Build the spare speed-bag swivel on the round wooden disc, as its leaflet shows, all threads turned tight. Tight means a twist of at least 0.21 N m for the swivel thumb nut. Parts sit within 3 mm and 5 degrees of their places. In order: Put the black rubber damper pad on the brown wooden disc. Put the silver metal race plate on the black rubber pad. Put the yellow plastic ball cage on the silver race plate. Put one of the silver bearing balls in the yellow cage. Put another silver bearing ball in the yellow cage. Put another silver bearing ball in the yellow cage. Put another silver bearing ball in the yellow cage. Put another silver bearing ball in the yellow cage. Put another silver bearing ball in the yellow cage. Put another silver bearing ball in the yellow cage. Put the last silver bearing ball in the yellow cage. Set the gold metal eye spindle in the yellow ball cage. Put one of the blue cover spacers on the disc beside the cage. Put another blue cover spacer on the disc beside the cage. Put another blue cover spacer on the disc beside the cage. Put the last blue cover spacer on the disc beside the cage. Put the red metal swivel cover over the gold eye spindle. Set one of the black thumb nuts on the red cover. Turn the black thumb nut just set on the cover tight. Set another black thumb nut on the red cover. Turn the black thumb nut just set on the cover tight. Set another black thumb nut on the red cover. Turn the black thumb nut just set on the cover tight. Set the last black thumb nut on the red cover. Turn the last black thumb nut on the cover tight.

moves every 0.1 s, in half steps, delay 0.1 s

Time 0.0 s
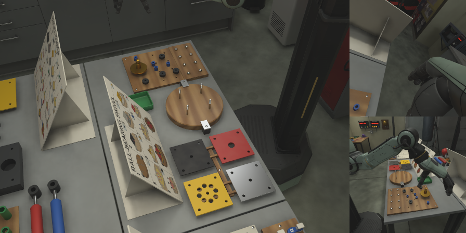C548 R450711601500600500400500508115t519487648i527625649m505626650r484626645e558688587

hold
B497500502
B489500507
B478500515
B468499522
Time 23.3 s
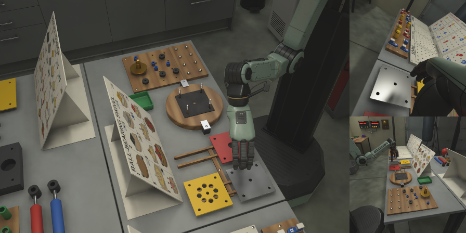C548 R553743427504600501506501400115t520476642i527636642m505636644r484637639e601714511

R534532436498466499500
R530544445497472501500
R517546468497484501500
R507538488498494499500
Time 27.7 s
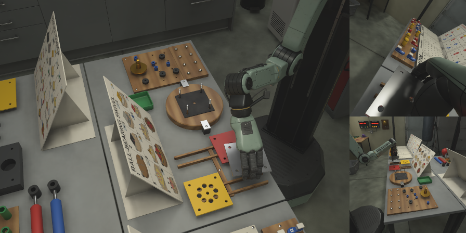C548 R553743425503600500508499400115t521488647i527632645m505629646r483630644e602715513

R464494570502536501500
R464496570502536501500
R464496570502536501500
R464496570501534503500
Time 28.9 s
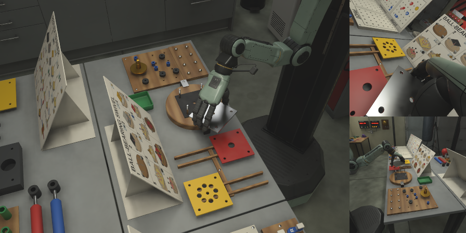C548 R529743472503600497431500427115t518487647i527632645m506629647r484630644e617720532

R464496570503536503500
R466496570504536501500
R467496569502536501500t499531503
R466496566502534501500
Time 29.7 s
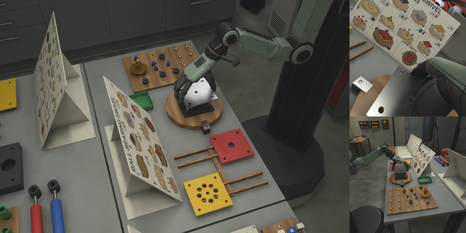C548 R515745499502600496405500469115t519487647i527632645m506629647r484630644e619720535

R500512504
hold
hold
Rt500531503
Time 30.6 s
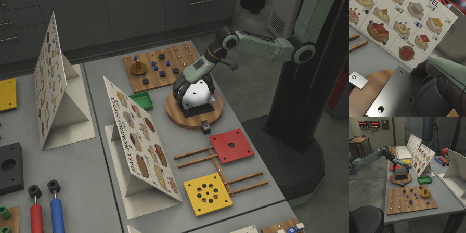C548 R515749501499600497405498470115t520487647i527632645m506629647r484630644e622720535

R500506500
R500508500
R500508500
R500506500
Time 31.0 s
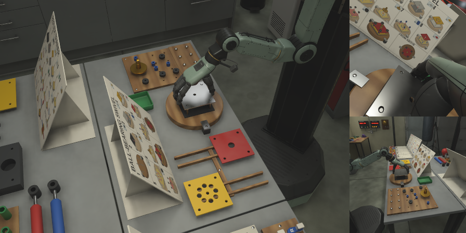C548 R515751501499600497405498470115t520487647i527632645m506629647r484630644e623720536

R500506500
R500506500
R500506500
R500506500
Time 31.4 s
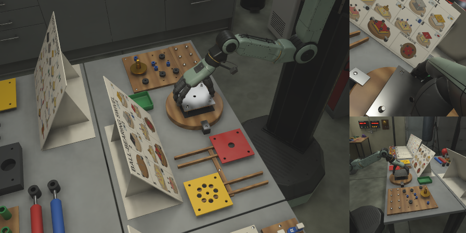C548 R515753501499600497405498470115t520487647i527632645m506629647r484630644e623720536

R500508500
R500506500
R500506500
R500506500
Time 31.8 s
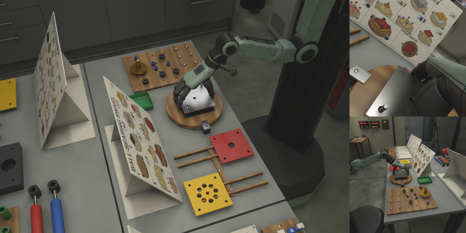C548 R515756501499600497405498470115t520487647i527632645m506629647r484630644e624720536

R500506500t499530503m499491501r500491502
R500506500
hold
hold
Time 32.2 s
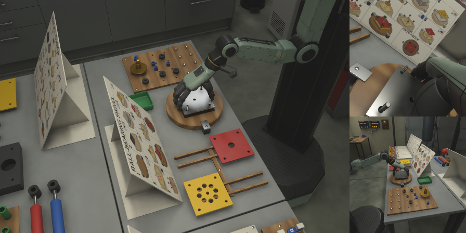C548 R515758501499600497405498470115t520487647i527632645m505629647r484630644e624720536

hold
R500498500t499515503i500488504m500496501r500496501
Rt499500500i500500501m500500501r500500501
Rt500499500i500501500m500501500r500501500
Ri500500499m500501499r500501499
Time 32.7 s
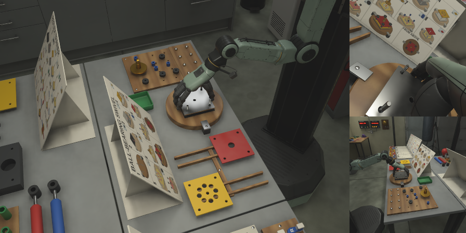C548 R515758501499600497405498470115t520485646i527633645m505630647r483631644e624720536

Rt500500501i500502498
Rm500501498r500502498
R500502500t500497499i500505496m500505496r500505497
Rt500494497i500508494m500510494r500508495
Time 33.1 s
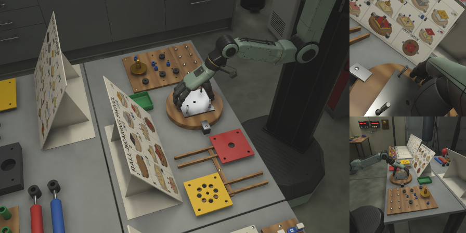C548 R515758501499600497405498470115t519484647i527634644m505631645r483632642e624720536

Rt500491494i500508494m500510494r500507495
Rt500493495i500505497m500506497r500504497
Ri500501500m500502500r501500500
Rt500499499i500499501m500499501r501498501
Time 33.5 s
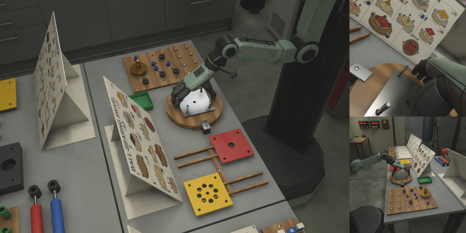C548 R515758501499600497405498470115t520476641i527642638m505641639r483640637e624720536

Ri500498502m500498502r500497502
Ri500497502m500497502
Rt502501500i500497502m500497502
Rt500501501i500497502m500497502
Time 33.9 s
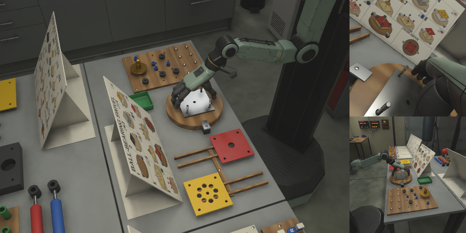C548 R515758501499600497405498470115t520476641i527640640m505639642r484637639e624720536

Ri500497502
Ri500497502
Rm500499501
hold
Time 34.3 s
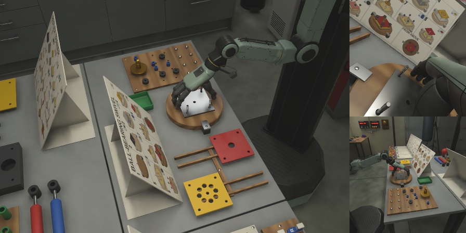C548 R515758501499600497405498470115t520476642i527636642m505637643r484637639e624720536

R500490500
R500470500
R500446494498496499500
R500426483498492499500
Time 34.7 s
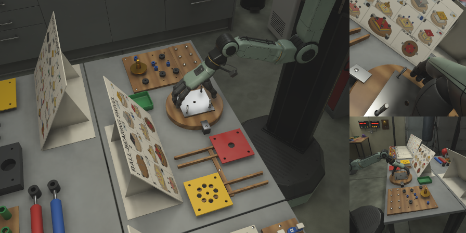C548 R515753500499600496405498470115t520477642i527636643m505636644r484637639e623720536

R501436464500484500500
R504466439501472498500
R506490423501466498500
R505498420500464500500
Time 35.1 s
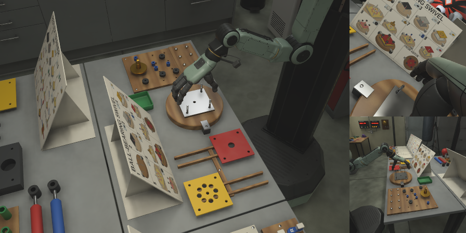C548 R516742490500600496411498455115t520476642i527636643m505636644r483637639e615720533

R505500422500464500500
R506500423499464497500
R505500420498464499500
R505500420498464499500
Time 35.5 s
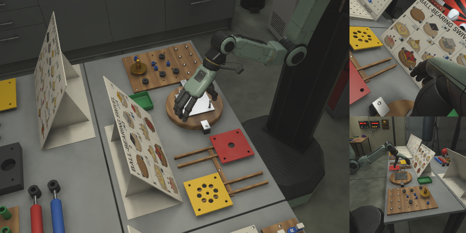C548 R517742473501600497427499432115t520476642i527636643m505636644r483637639e607718528

R506500423498466499500
R505500422498466499500
R505500422500464500500
R505500422500464500500
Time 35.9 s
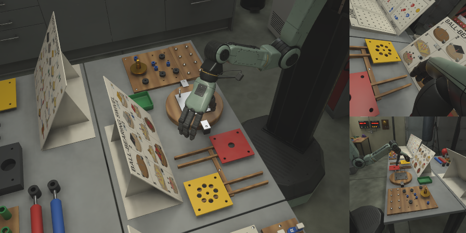C548 R518742455502600498448499415115t520476642i527636643m505636644r483637639e598715521

R505500422498466499500
R506500423498466499500
R507500421498464499500
R505500420498464499500
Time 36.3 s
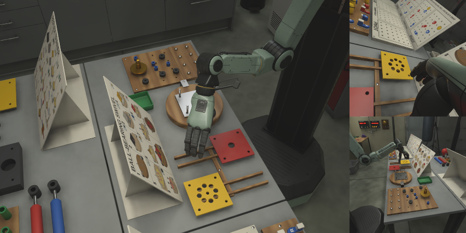C548 R519743438503600499473500404115t520476642i527636643m505636644r483637639e588710512

R505498422498466499500
R505498422498466499500
R505502422499466502500
R506506423499466502500
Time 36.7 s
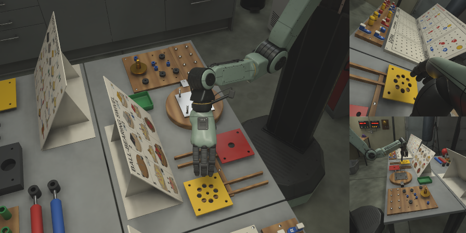C548 R520742420504600500501500400115t520476642i527636643m505636644r483637639e579701500

R506512429498468499500
R504520441498474499500
R503526449497478501500
R501532460499482502500
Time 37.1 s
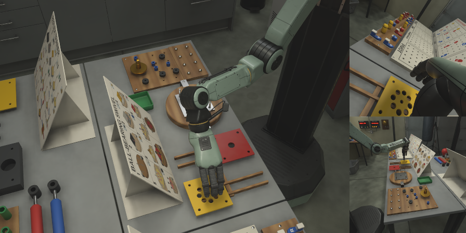C548 R522746405504600501524500403115t520476642i527636643m505636644r483637639e571690488

R501538475500490500500
R502536490498496499500
R501522498497498501500
hold
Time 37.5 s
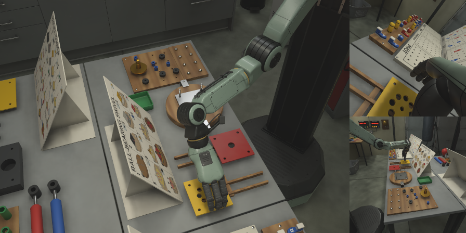C548 R522754401504600502531500405115t520476642i527636643m505636644r483637639e568685484

hold
hold
R496512499
R492524499
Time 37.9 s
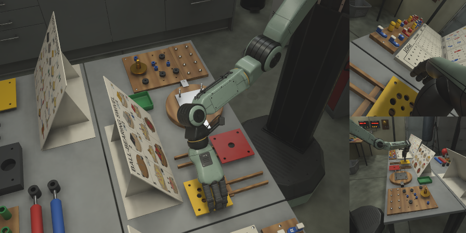C548 R522754401503600501531500405115t520476642i527636643m505636644r483637639e568684484

R494536500500502500500
R496544500
R498538499
R498526499
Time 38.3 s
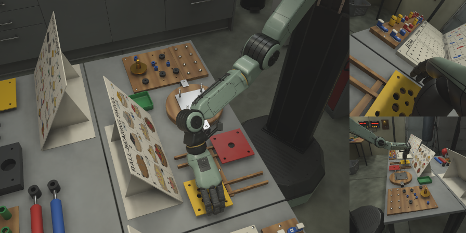C548 R520762400504600501530500405115t520476642i527636643m505636644r483637639e565679482

R500516500
hold
hold
hold
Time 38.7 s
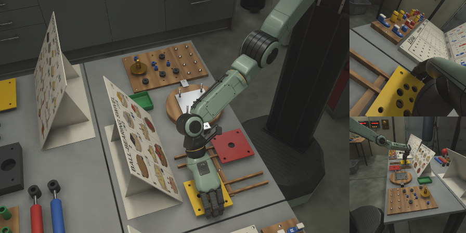C548 R520765400503600501530500405115t520476642i527636643m505636644r483637639e564678481

Rt500501500i500499501m500498501r500499501
Rt500505502i500496503m500495503r500495503
Ri500495503m500495503
Rt500503502i500494503m500495503r500495503
Rt500502502i500499500
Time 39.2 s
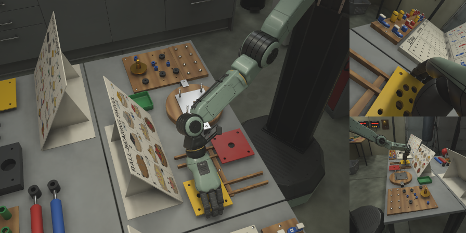C548 R520765400503600501530500405115t519481644i527631646m505631647r484632642e564678481

Ri500501499
Rt500503500i500498501r500497502
Rt500512502i500492503m500497500r500495502
Rt500520504i500487505m500494501
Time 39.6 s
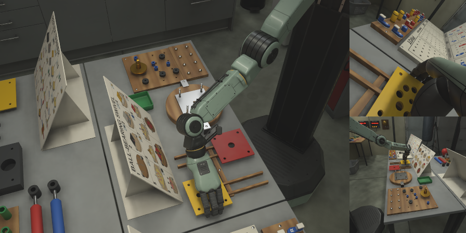C548 R520765400503600501530500405115t520483644i527630646m505629648r484629644e564678481

Ri500488503
Ri500488504m500494501r500496501
Rt499515503i500489503m500495501
Rt499513503i500490503
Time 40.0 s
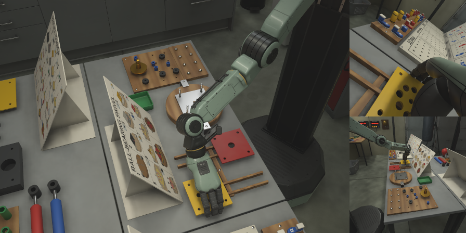C548 R520765400503600501530500405115t520485646i527630646m505628648r483629644e564678481

Rt498515503i500488504
Rt499528504i500481505m500491501r501494501
R500498500t499534504i500479505m500489501
R502488501t499536504i500476506m500487502
R500474500
R500454500
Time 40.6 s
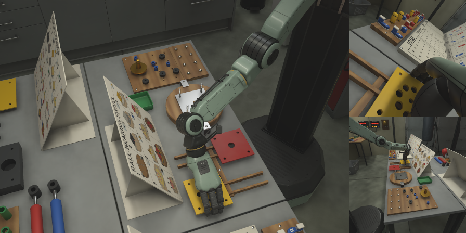C548 R521762401503600501530500405115t520486646i527630646m505628648r484629644e566681482

R499440502500502500500i499476506
R499442514500506500500
R499448525500510500500
R498454532501514498500t497534503m501486502
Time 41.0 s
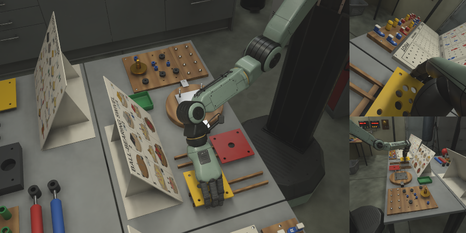C548 R520750403503600500526499403115t521486647i527631646m505628648r484630644e570689488

R497460542501518498500
R495470556501526498500
R497482568503530499500
R496490576503532499500
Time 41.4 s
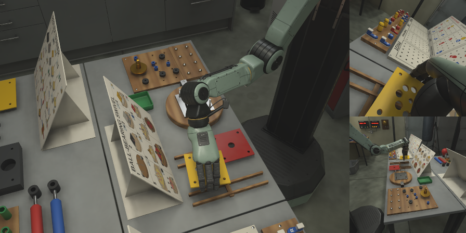C548 R520743415503600500508500400115t520486647i527631646m505628649r484630644e577699498

R493496579500534500500
R494500577500536500500
R494502577503536499500
R495502580503534499500
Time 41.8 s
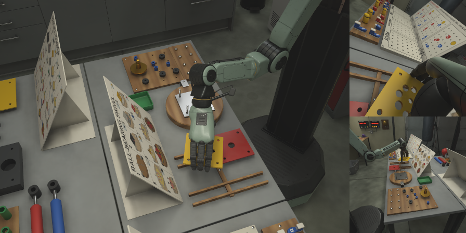C548 R518742433503600499480499402115t520486647i527631646m505628649r484630644e586709510

R495502578501534498500
R494502577500536500500
R493502579502536501500t496534503r501493502
R495502578503534499500
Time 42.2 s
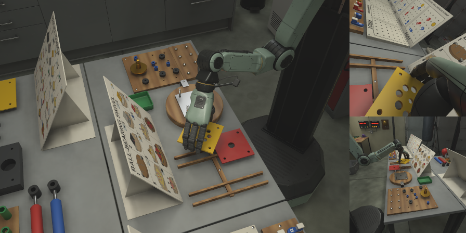C548 R518742450503600497454499411115t520486647i527631646m505628649r484630644e596714520

R495500578503534499500
R493500579502536501500
R493500579502536501500
R494502577502534501500
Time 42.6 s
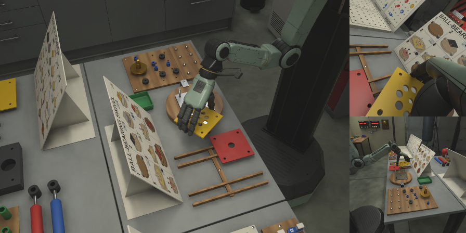C548 R517742468503600497432499427115t519486646i527631646m505628649r484630644e605718527

R494502577502534501500t497533503r501491502
R494502577503534499500
R494500577501536498500
R494500577502536501500
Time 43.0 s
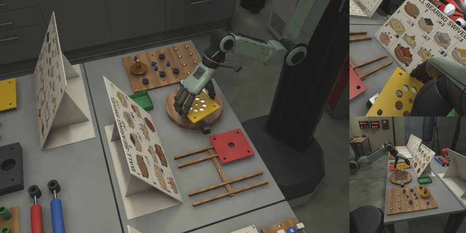C548 R515742485502600496415500448115t519486646i527631646m505628649r484630644e612719532

R495504573502532501500
R495508562502528501500
R494512547502522501500
R497520529503512499500
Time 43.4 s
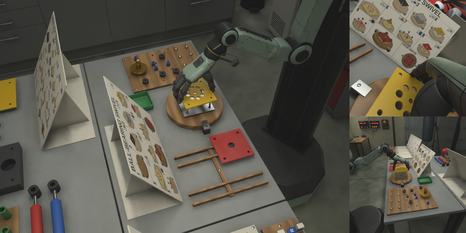C548 R515744499501600496405499468115t519486646i527631646m505628649r484630644e618720534

R499520513503504499500
R500512504
hold
hold
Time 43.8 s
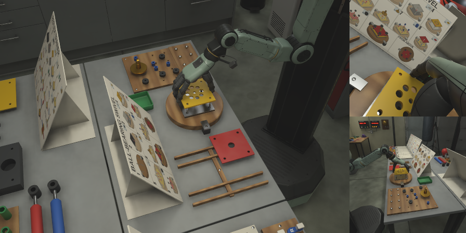C548 R515747500501600497405500470115t519486646i527631646m505628649r484630644e619720535

hold
R500502500498502499500
R499506502494504498500
R499508502494504498500
R502510501
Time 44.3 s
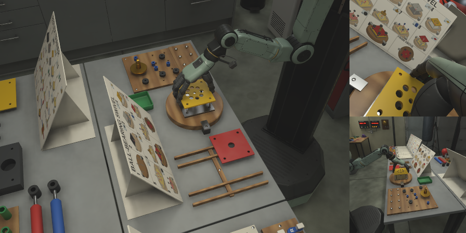C548 R514747501502600494404500471115t519486646i527631646m505628649r484630644e620720535

R503510499
R500512500
R498512499
R500510500
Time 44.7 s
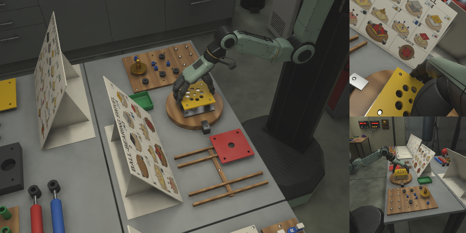C548 R515750501502600494404500472115t519486646i527631646m505628649r484630644e621720535

R500508500
R500510500t497532503r500491503
R500510500
R500510500
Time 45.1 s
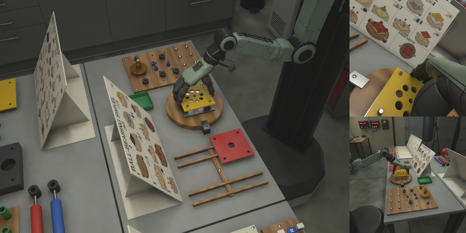C548 R515752501502600494404500472115t519486646i527631646m505628649r484630644e621720535

R500510500r500489503
R500510500
R500510500
R500510500
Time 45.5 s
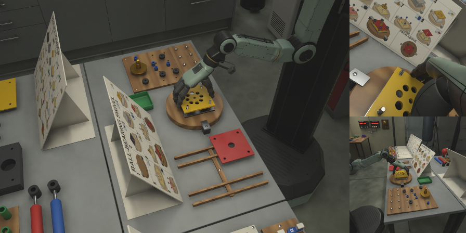C548 R515755501502600494404500472115t519486646i527631646m505628649r483629644e622720535

R500510500
R500510500
R500506500
hold
